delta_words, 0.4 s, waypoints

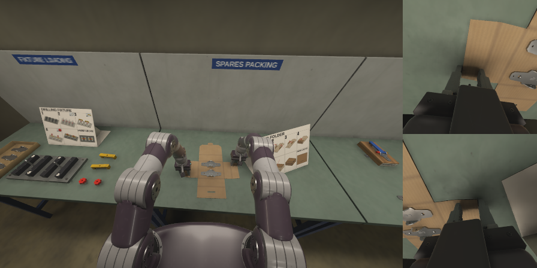R 240 822 541, -8 100 -1, 100 8 -2, 40. L -108 822 466, 8 100 0, 100 -8 -3, 39. Base. Camera 1696, 0 70 72, 100 0 0

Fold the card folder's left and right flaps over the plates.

R left 3 down 1 near 5 tipleft 1 close 1 L right 4 down 1 near 8 tipaway 0 close 1 B500500500
